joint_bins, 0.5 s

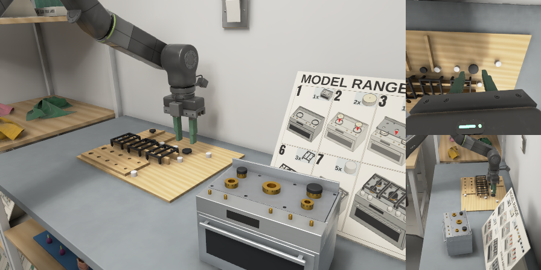R joints 9 64 53 0 62 -6, 707 -166 58, 0 0 -100, -5 -100 0, 39. Torso joints 482. Base. Camera 5 -650 393, 80 49 -36, 51 -86 -4

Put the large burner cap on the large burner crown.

128 137 128 128 119 128 91 128 128 128 128
